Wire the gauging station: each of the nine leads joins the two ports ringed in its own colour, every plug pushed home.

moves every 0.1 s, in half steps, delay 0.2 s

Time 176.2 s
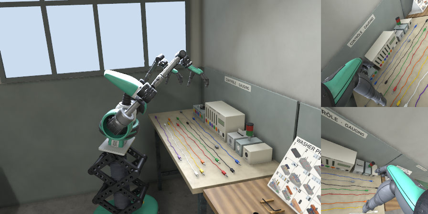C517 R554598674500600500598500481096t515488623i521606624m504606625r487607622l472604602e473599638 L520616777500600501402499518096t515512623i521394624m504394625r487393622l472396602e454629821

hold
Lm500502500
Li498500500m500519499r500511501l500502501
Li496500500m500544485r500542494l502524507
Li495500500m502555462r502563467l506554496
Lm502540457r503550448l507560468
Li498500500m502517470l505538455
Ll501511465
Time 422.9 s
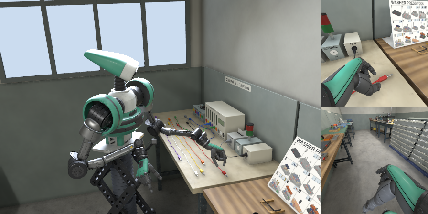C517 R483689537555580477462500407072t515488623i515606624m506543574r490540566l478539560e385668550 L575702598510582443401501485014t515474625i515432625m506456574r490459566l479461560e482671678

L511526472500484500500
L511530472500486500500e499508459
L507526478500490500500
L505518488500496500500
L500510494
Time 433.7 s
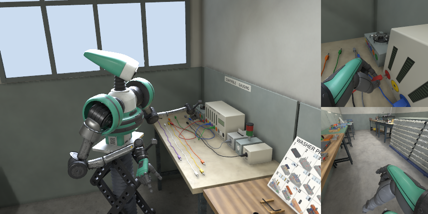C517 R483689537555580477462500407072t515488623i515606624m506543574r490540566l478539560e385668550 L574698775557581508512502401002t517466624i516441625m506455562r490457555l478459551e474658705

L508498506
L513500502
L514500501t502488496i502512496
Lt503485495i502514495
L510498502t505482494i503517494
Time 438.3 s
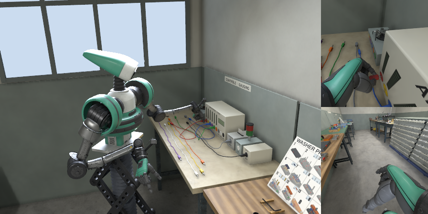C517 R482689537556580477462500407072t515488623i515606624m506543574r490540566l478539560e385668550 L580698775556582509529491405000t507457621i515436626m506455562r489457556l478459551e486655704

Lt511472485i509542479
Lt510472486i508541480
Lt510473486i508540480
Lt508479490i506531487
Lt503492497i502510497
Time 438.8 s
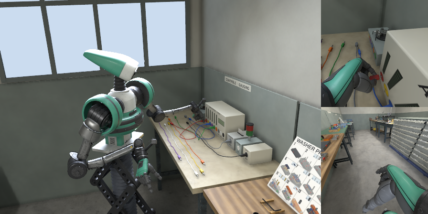C517 R482689537555580477462500407072t515488623i515606624m506543574r490540566l478539560e385668551 L580698775557582509528491405000t508458621i515437626m506455562r489457556l478459551e485655704

Lt500499500i500499500
L509500498t501500500i500498500
Lt501501500i500498500
Lt501502499i500499499
Lt500503499i500498499
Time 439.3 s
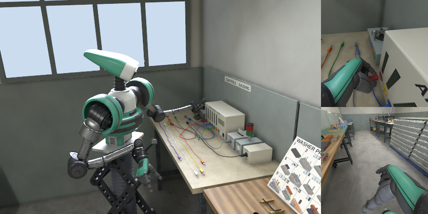C517 R483689537555580477462500407072t515488623i515606624m506543574r490540566l478539560e385668551 L581698775557582508528490404001t508460622i515433626m506455562r489457556l478459551e485655704

Lt500502500
L497500500
L483500499507504502500t502505502i500501500m500501504r500502504l500500502
L467502499513508502500t504507502i500504500m500501506r500501503l500501503
L459502498515508503500t505506502m500500506r500502507l501502506
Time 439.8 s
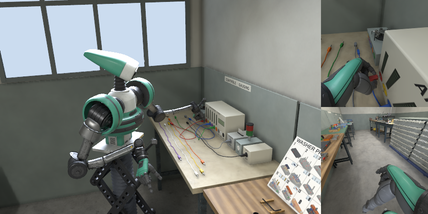C517 R483689537555580477462500407072t515488623i515606624m506543574r490540566l478539560e385668550 L580698775557582509527492404005t509463622i515431625m506455563r490458557l478459551e484656704

L459502498515508503500t504504502i500503500m500499504
L475500498i500502500m500499504r500500504l500500503
Lm500500502r500500502l500500502
Lt501501500m500500502r500500502
Lm500500502
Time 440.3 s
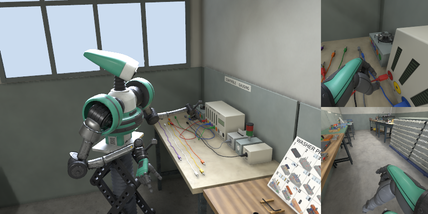C517 R483689537555580477462500407072t515488623i515606624m506543574r490540566l478539560e385668550 L572698774556581514521502402010t514470624i515435625m506455571r490459564l478460558e474659704

Lt501497500i500503500m500501503r500500502l501500501
Lt500495500i500505500m500501503
L499500498t500495500i500505500
L500502500t500495500i501505500
L500502500t500496500i501505500
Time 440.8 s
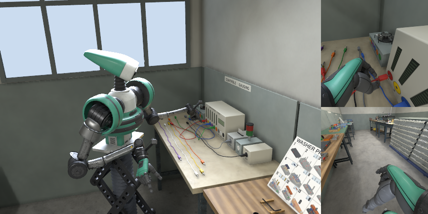C517 R483689537555580477462500407072t515488623i515606624m506543574r490540566l478539560e385668550 L572698774556582514521501402003t515466624i515439626m506456574r490459566l479461559e474659704

Lt500496500i501505500
Lt500501500i500505500
Lt500498499i500502499
Lt501485495i502513495m500500498r500500498l500500499
Lt504472488i505524488m500500497r500500497l500500497
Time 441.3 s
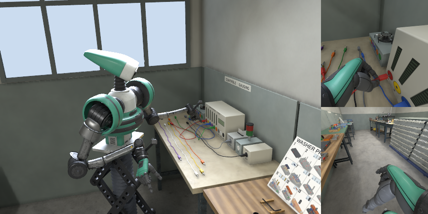C517 R483689537555580477462500407072t515488623i515606624m506543574r490540566l478539560e385668550 L572699774556582514521502402000t515465625i516445626m506456574r490459566l479461559e474659704

Lt505465482i507532481m500500497
L508500501499498498500m500500497r500500497l501499497
L515500503496494498500t505467483m500500497r500500497
L523500502493490498500t505471486i506528485m500500497l501499498
L525504502493490498500t504476489i505524488m500500497r500500497l500500498
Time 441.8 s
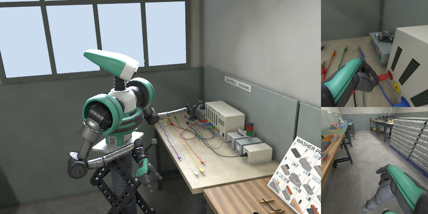C517 R482689537555580477462500407072t515488623i515606624m506543574r490540566l478539560e385668550 L573698775556581514523500403000t514459623i517448624m506456570r490459562l479460555e476659704

L525506502496494498500t504476489i505525487m500500497l500500498
Lt505475488i506526486m500500497r500499497l500500498
Lt506474487i506528484m500500497l500499498
hold
Lt506472486i506530483m500499498r500499499
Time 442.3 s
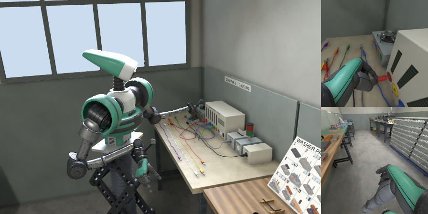C517 R482689537556580477462500407072t515488623i515606624m506543574r490540566l478539560e385668550 L573698775556582515529497404000t513457623i517448625m507456565r490459558l478459552e479658703

L528510502497500497500t506471485i507531482r500499499
L534512500496496498500
L535512501
hold
Lt507471485i507532481m500500499r500499499
hold
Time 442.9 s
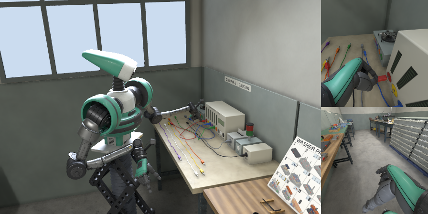C517 R481689537556580478462500407072t515488623i515606624m506543574r490540566l478539560e385668550 L573697774555582515532496405000t512456622i516447625m507455563r490458557l478459552e481658703

L533512501499502496500
L534514500498500494500
L534514500496498495500
hold
L534514500497502497500
hold
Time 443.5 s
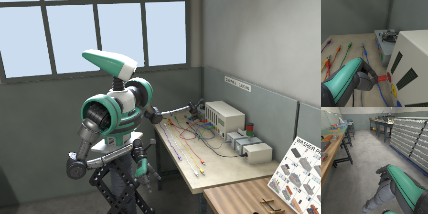C517 R481689537556580477462500407072t515488623i515606624m506543574r490540566l478539560e385668550 L573697774555582515535494406000t512456622i516447625m507455563r490457556l478459551e482658703

hold
L536518496497502497500
L536520493496498495500e518492500
L536516498e515492503
L532514504
hold
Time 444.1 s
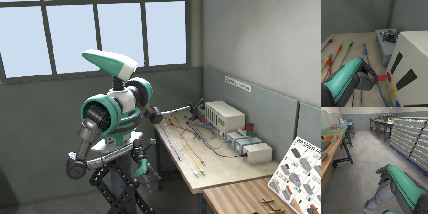C517 R481689537556580477462500407072t515488623i515606624m506543574r490540566l478539560e385667550 L574697774555582516537492408000t512455622i516446626m507455563r490457556l478459551e483657703

L533516498499504498500
hold
hold
hold
L534520497
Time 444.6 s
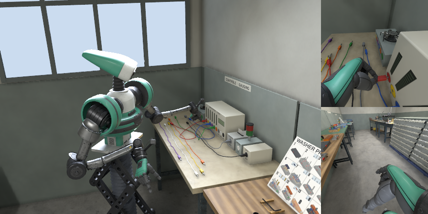C517 R481689537556580477462500407072t515488623i515606624m506543574r490540566l478539560e385668550 L574697774555582515537492408000t512455622i516446626m507455563r490457556l478459551e483658703

L536520496
L536518498497502497500
L534514502
L534516502
L534518500
L529518496499504498500
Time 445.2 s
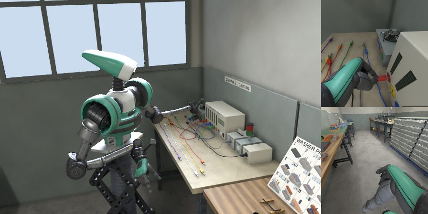C517 R481689537556580477462500407072t515488623i515606624m506543574r490540566l478539560e385668550 L574697774555582515538491408000t512455622i516446626m507455563r490457556l478459551e484657703

hold
hold
L530522495
L534522497
L535520501
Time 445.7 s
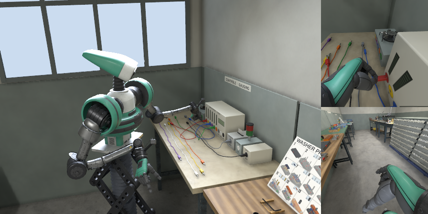C517 R482689537556580477462500407072t515488623i515606624m506543574r490540566l478539560e385668550 L575697774556582515537492408000t512455622i516446626m507455563r490457556l478459551e484657703

L532516504
L532518504
L531520499
hold
hold
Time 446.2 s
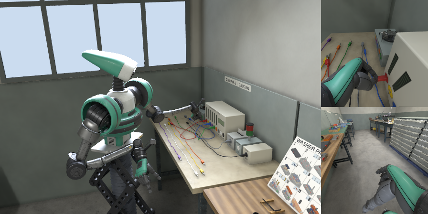C517 R481689537556580478462500407072t515488623i515606624m506543574r490540566l478539560e385668550 L576697775555582515538492408000t512455622i516446626m507455563r490457556l478459551e485656703

L526518499t507473485
L520514501t506483491i505524488m500500502r500501501l500500501
L515510503t504503499i501503497m500501505r500502505l501503503
L511506501t503517502i499489500m500503508r500501506l500501504
L507502502t503519502i499486500m500501508r500501504l500501504
L498496501t502520503i498485501r500500502
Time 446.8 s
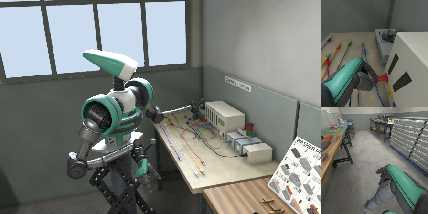C517 R482689537556580477462500407072t515488623i515606624m506543574r490540566l478539560e385668551 L576697775556582515537491407000t513457622i516445624m507456566r490459559l479460553e484657703

L487486500t501508501i499486501m500500502r500500502
L473474497t500501501i500495501m500500502l501500502
L455456491t500498500i500502500r500500502
L442446482500504500500i500504500r500500502
L440448462502516499500l500500502e421518497
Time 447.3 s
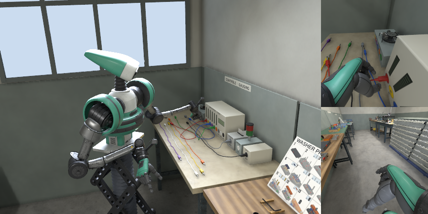C517 R483689537555580477462500407072t515488623i515606624m506543574r490540566l478539560e385668551 L573694774556581514536491407018t515475625i515428625m507457573r490459564l479461557e478659703

L449460438502528499500r500501501e411518492
L463478418502536499500i500501500e416518483
L479494405502538499500e425516478
L487504400502540499500e432510477
L490508397502540499500e436504478
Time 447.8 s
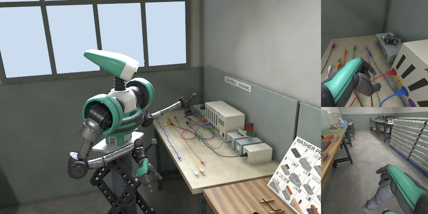C517 R483689537555580477462500407072t515488623i515606624m506543574r490540566l478539560e385668551 L560684760559581503517491402014t515474624i515432625m507457574r490460566l479461560e457664700

L492506399502540499500e442500482
L493506397502540499500e446498486
L495506399502540499500e450494488
L495508399502540499500e454490492
L495506399502540499500e458488494
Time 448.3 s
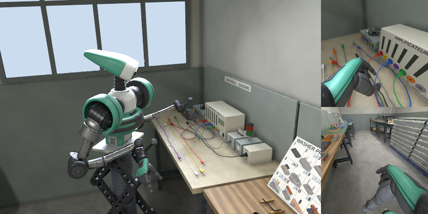C517 R483690537555580477462500407072t515488623i515606624m506543574r490540566l478539560e385668550 L557686733557580485483493402014t515474624i515432625m507457574r490460566l479461560e443664696

L495508399502540499500e462488499
L495506399502538499500e467486502
L493506400502538499500e474484507
L496506400502540499500e479484510
L496506400502540499500e485484513
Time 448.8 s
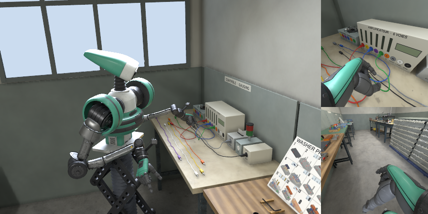C517 R483689537555580477462500407072t515488623i515606624m506543574r490540566l478539560e385668550 L555687706550580468451496413014t515474624i515432625m507457574r490460566l479461560e434661695

L496506400500538497500e493484517
L495506399500538497500
L495506399502540499500
L495506399502540499500
L497506399502538499500
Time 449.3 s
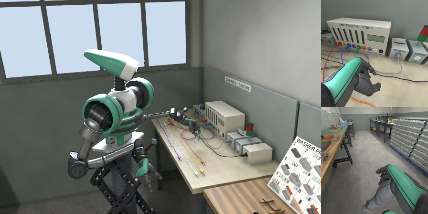C517 R483690537555580477462500407072t515488623i515606624m506543574r490540566l478539560e385668550 L553689679537580453424498435014t515474624i515432625m507457574r490460566l479461560e432657699

L497506399502538499500
L497506399502540499500e542496527
L496508398502540499500e549498526
L497514402502536499500e551504516
L498524409502532499500
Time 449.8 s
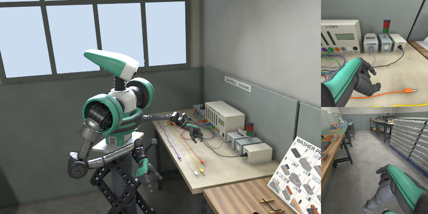C517 R483689537555580477462500407072t515488623i515606624m506543574r490540566l478539560e385668550 L551691652520581445406500465014t515474624i515432625m507457574r490460566l479461560e441657704

L500534426500522500500
L501540446500510500500
L501536467
L501528483
L502518493
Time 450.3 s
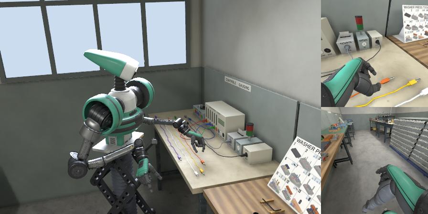C517 R483690537555580477462500407072t515488623i515606624m506543574r490540566l478539560e385668550 L550699633509582443401501485014t515474624i515432625m507457574r490460566l479461560e449662701

hold
hold
hold
L503506492500496500500
L507516481500494500500
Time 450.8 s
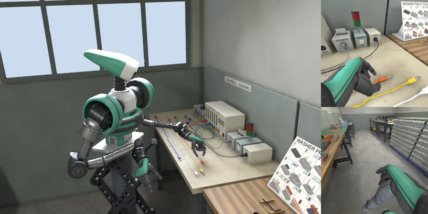C517 R483689537555580477462500407072t515488623i515606624m506543574r490540566l478539560e385667550 L550702631510581443401501485014t515474624i515432625m507457574r490460566l479461560e449662700

L510526475500492500500
L507532475498492501500
L506528482498494501500
L504520489
hold
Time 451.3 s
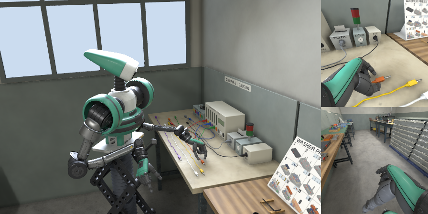C517 R483690537555580477462500407072t515488623i515606624m506543574r490540566l478539560e385668550 L552707626512581443402500479014t515474624i515432625m507457574r490460566l479461560e449668691

hold
hold
Lt500496500i500504500
hold
Lt499496500i500505500
Lt499496500i500505500
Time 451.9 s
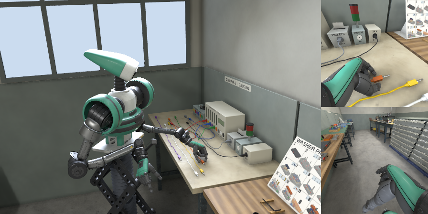C517 R483689537555580477462500407072t515488623i515606624m506543574r490540566l478539560e385668550 L553709626513581443402500479011t516472624i515434625m507457574r490460566l479461560e449668691

Lt500496500i501505500
Lt500496500i501505500
Lt500496500i501505500
Lt500496499i500505499
Lt501486495i502513494m500500498r500500498l500500498
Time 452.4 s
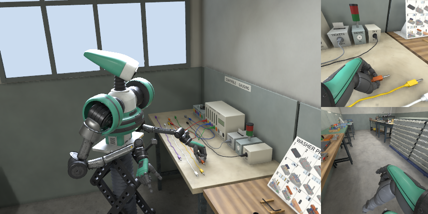C517 R483689537555580477462500407072t515488623i515606624m506543574r490540566l478539560e385667550 L553709626513581443402500479004t515467625i516441626m507457574r490460566l479461560e449668691

Lt502477491i504522490m500500497r500500497l501500497
Lt502482493i503516493m500500497
Lt501490497i502509497m500500497r500500497l501499497
Lm500500497r500500497
Lm500500497l500500498
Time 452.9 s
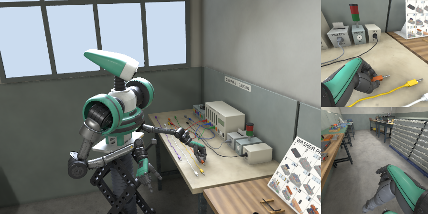C517 R483689537555580477462500407072t515488623i515606624m506543574r490540566l478539560e385668550 L553709626513581443402500479001t515465624i516442625m507456571r490460563l479461557e449668691

Lm500500497r500500497l500500498
L500490500
L499474498m500500497r500499497l500499498
L500452503500496500500
L501432507500490500500m500500497l500499498
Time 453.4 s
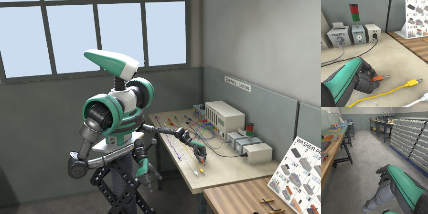C517 R483689537555580477462500407072t515488623i515606624m506543574r490540566l478539560e385668550 L553708626513581443402500479002t515466624i517442625m507456567r491460559l479460553e449668691

L504430526500480500500t502490497m500499498r499499499
L506448553500470500500
L509470577501462502500t502487496i501513496m500499499r499499499e470502484
L509482584502460499500t502485494i502515494r500498499
L511490586502460499500t502482494i503517493e478498490
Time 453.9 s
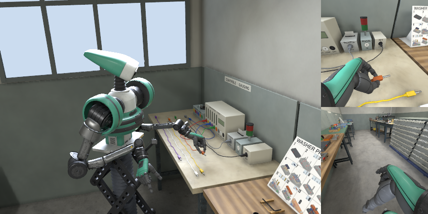C517 R483690537555580477462500407072t515488623i515606624m506543574r490540566l478539560e385668550 L554693633522581446407500462002t516466624i517442625m507455563r490458557l478459551e444669687

L512492585500462500500t502480492i503520491e488494505
L514492586500462500500t502482494i502517493e496498501
L514492586500460500500t502485495i503514495e496502493
L512492585501460502500t501487496i502512496e504500502
L512490582503460500500t501485495i502514495e510500502
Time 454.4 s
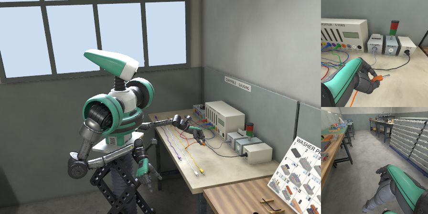C517 R483690537555580477462500407072t515488623i515606624m506543574r490540566l478539560e385668550 L558691656539581457426500433002t516466624i516442625m507455563r490457556l478459551e440668686

L512490582502460499500t501490497i501510497e512506492
L512492585500460500500t501489497i502511496e516510488
L514490583500462500500t501490497i502510496e523510496
L514490583500462500500t501489497i502512496e527510495
L512490582500460500500t501490497i502510497e532512488
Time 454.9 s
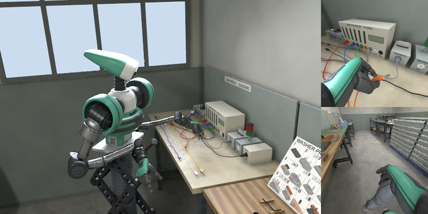C517 R483690537555580477462500407072t515488623i515606624m506543574r490540566l478539560e385668550 L562688678552581473454500411002t516466624i516442625m507455563r490457556l478459551e444669686

L512490582501460502500e538512486
L514490583503460500500t501487496i502513495e543510489
L514492583503460500500t501489496i501511495e546510492
L515494582500460500500i501511496e553508494
L520498581500462500500t501486495i502513495e559506494
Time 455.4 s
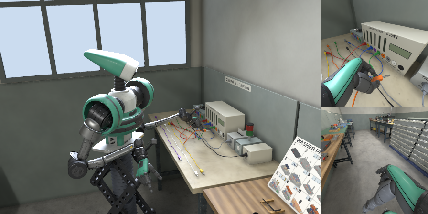C517 R483689537555580477462500407072t515488623i515606624m506543574r490540566l478539560e385668550 L566686701558581493487501401002t516466624i516442625m507455563r490457556l478459551e454672683

L529510576500464500500t501483494i503516494e564502495
L540530568500466500500t501481493i503519492e568498496
L544544551501474502500t502479492i504521491
L544548533t502477491i504523490
L537544515
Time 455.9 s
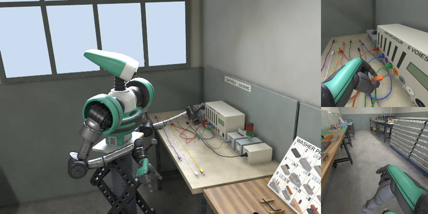C517 R483689537555580477462500407072t515488623i515606624m506543574r490540566l478539560e385668550 L573689721557581512519501402002t516465624i516442625m507455563r490457556l478459551e470672682

L526534506502500499500
L514522501
L506508500t504480492i501519491
Lt504487496i499512495m500500499
Lt504491497i498509496
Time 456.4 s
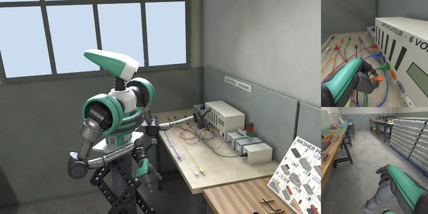C517 R483689537555580477462500407072t515488623i515606624m506543574r490540566l478539560e385668550 L581698725557581515523502403001t514465624i519443625m507455563r490457556l478459551e475672681

hold
L502500499498494501500
L503500497498482504500i501510497
L503500495500470506500
L505500493500464506500
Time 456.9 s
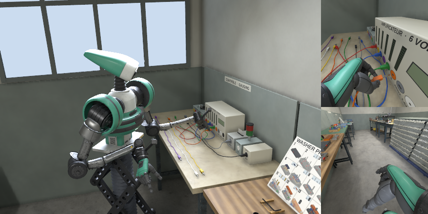C517 R483689537555580477462500407072t515488623i515606624m506543574r490540566l478539560e385668550 L581698725556582516525501403002t517466624i516442625m507455562r490457556l478459551e478671680

L505500493500468506500
hold
hold
hold
hold
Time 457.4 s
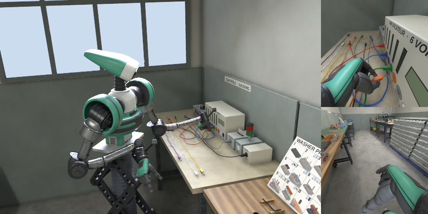C517 R483690537555580477462500407072t515488623i515606624m506543574r490540566l478539560e385668550 L581698724548584528546503411002t517466624i516441625m507455562r490457556l478459551e487670676

L500498503499512498500
L500498503500524497500t500491497m500500501
L497498505502530496500e455506528
L497498505500532494500
L498496507500532494500
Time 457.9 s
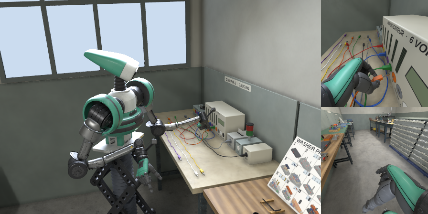C517 R483690537555580477462500407072t515488623i515606624m506543574r490540566l478539560e385668550 L581698725550583523539502408002t517466624i516442625m507455562r490457556l478459551e483671677

L500498506500530494500
L505498503500518497500
L510498502
L513498502500502500500
L513500502
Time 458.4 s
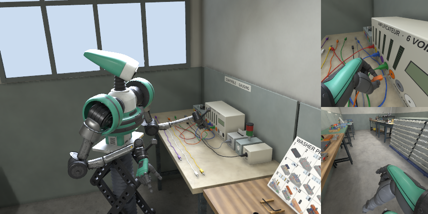C517 R483689537555580477462500407072t515488623i515606624m506543574r490540566l478539560e385668550 L582698725558581510515501401002t517466624i516442625m507455563r490457556l478459551e475671683

L511500504
L510500502t499491497
hold
hold
L500498500
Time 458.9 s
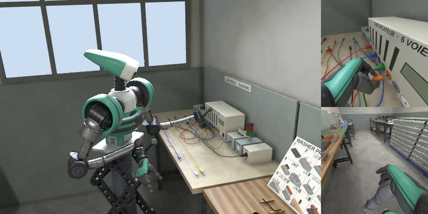C517 R483689537555580477462500407072t515488623i515606624m506543574r490540566l478539560e385668550 L585698726557581510515501401002t516466623i516442625m507455563r490457556l478459551e477671683

hold
hold
L507500502
L511500504
L514500504
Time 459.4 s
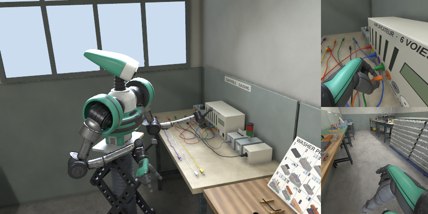C517 R483689537555580477462500407072t515488623i515606624m506543574r490540566l478539560e385668550 L585698726557581510515501401002t516466623i516442625m507455563r490457556l478459551e477670683

L515498503
L513498502t502488497i502513495
Lt504485496i503516494
Lt504483495i503518493
Lt505480493i504519492
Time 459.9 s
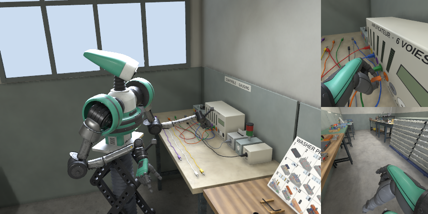C517 R483689537555580477462500407072t515488623i515606624m506543574r490540566l478539560e385668550 L587698727557581510515502401002t513466623i516442625m507455563r490457556l478459551e480670683

Lt505476491i504522490
L502500499
L503500497i501523489
L505500496t505476490
L507498496
